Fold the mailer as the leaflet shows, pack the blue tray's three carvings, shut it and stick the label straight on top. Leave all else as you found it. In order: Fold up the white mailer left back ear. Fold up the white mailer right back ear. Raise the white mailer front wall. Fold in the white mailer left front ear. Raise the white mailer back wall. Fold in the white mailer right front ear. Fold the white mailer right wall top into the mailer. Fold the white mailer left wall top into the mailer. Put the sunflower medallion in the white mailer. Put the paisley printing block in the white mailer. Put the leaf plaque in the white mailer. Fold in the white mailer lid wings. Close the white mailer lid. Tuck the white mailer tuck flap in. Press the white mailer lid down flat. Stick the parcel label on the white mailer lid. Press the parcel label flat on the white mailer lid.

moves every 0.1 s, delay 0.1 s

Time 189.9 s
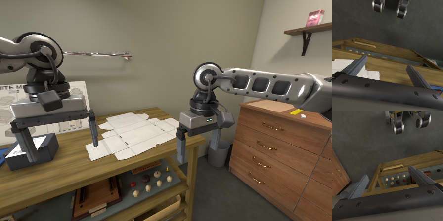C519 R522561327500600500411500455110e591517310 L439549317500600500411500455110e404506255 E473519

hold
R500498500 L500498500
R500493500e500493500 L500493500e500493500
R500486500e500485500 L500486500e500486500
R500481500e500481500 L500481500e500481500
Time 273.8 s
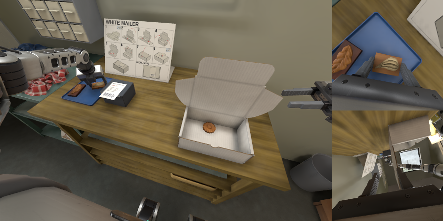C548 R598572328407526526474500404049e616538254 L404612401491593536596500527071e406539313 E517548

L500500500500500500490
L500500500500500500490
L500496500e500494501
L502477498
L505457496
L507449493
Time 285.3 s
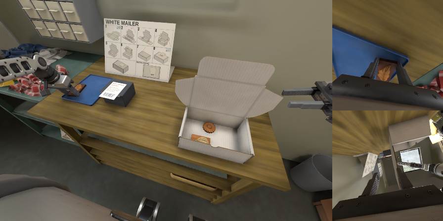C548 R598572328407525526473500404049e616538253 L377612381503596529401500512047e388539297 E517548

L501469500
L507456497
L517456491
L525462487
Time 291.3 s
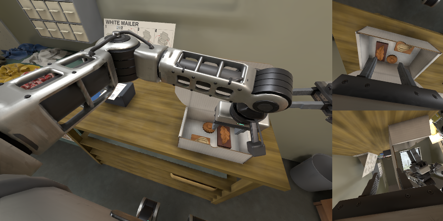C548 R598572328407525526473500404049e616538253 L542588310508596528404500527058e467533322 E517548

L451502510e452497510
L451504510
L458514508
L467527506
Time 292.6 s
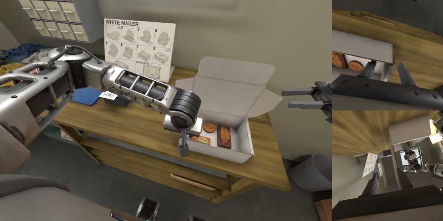C548 R598572328407525526473500404049e616538253 L513606316508596528404500527058e442542324 E517548

R490500513 L500500500500500500460
R482500512 L500500500500500500460
R477500505
R478500487e514487477
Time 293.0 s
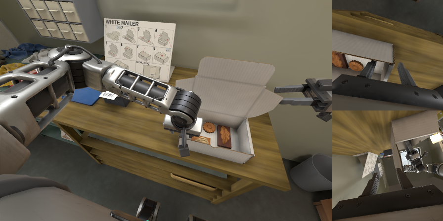C548 R591572333407525526473500404049e616537255 L513606316508596528404500527028e442542324 E517548

R479500472e520487463 L500500500500500500472
R478500471e516490464
R474499480e510495475
R470499489e505496487
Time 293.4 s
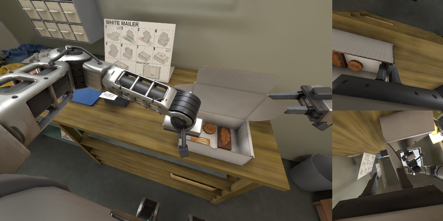C548 R581573322407526527472501404049e622533241 L513607316508596528404500528009e441542324 E517548

R467501496
R468499505
R471500512
R475500517
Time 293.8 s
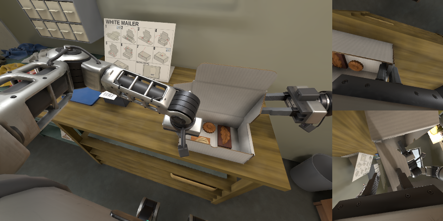C548 R568572324407526527473500404049e622532242 L513606316509596528404501527009e441542324 E517548

R479500517
R488500512
hold
hold
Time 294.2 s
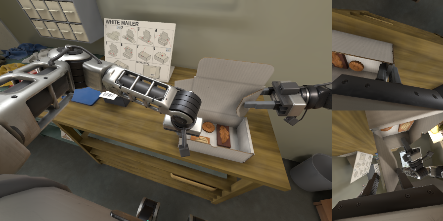C548 R563572329407525526473500404049e620533247 L513606316507596528404500526009e442542324 E517548

hold
hold
R500501500500501500460 L501500499500501500540
R500501500500501500460 L501500499500501500540
R500500500500500500460 L500500500500501500523
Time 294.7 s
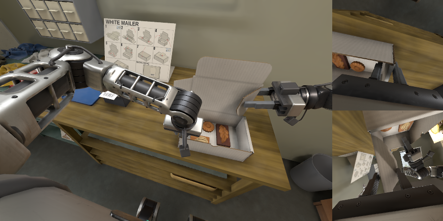C548 R562572329407525527472500404017e620533247 L514606316507596528404500527049e442542324 E517548

R500500500500500500483
L499500500
hold
L500488500
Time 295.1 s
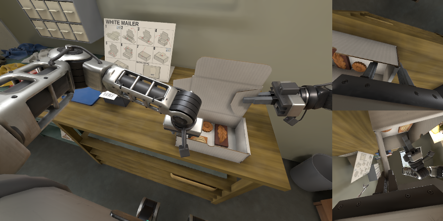C548 R562572329407525527472500404006e620533247 L513606315508596528404500528050e442542324 E517548

L500466501e497478503
L496456503501503498500
L489462507503508494500
L484474511504512492500
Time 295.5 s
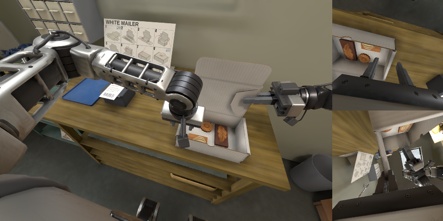C548 R562572329407525527472500404006e620533247 L511590317514595529406503533050e435533324 E517548

L483485512505514491500
L483492512506514490500
L482494511505514490500
L482494511505514491500
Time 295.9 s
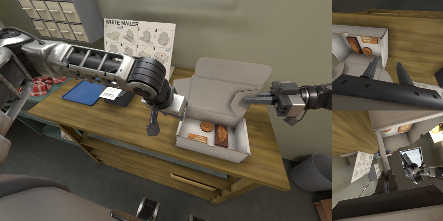C548 R563572329407525527472500404006e620533247 L504585322534589531416513553050e414533318 E517548

L482494511506514491500
L482493511506514490500
L482493511505515490500
L483494510505515491500
